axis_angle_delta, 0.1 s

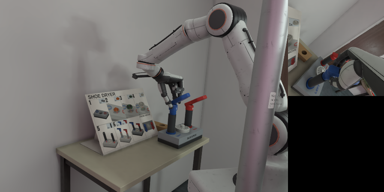R 659 75 230, -5 -38 -92, 63 -73 27, 41, tips 21 34 177, 34 96 178, 9 98 178, -14 61 79, -31 59 72. Camera -451 497 481, 96 -22 -19, -22 -97 6

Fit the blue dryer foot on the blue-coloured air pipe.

position: 0.0 0.0 -0.5; gripper: 2.6; thumb: 0.2 2.6 -0.7; index: -0.1 -1.2 -0.3; middle: -0.1 -1.2 -0.4; ring: 0.0 0.0 0.0; little: 0.1 0.0 0.1
